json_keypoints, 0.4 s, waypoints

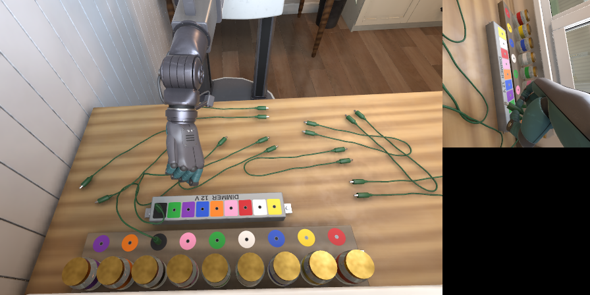R 764 -12 80, 30 -44 -85, 80 60 -3, 0, tips 19 37 104, 19 58 103, 7 33 70, -8 28 64, -17 31 56. Base. Camera 1004 143 582, -55 -11 -83, -13 99 -5
{"arm": {"points": [728.6, 40.2, 182.0, 756.2, -18.4, 80.6, 772.2, -6.4, 79.9], "thumb": [18.6, 36.7, 103.7], "index": [19.3, 57.7, 103.2], "middle": [7.1, 32.7, 69.9], "ring": [-7.7, 28.3, 64.0], "little": [-17.1, 30.8, 56.5]}, "base": [0.0, 0.0, 0.000]}

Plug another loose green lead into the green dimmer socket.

{"arm": {"points": [771.7, 47.1, 172.1, 811.0, -30.8, 89.1, 827.7, -19.7, 89.0], "thumb": [19.3, 48.7, 95.3], "index": [21.9, 44.4, 94.4], "middle": [7.1, 32.8, 69.9], "ring": [-7.9, 28.4, 62.4], "little": [-16.3, 31.0, 57.8]}, "base": [0.1, 0.2, 0.000]}
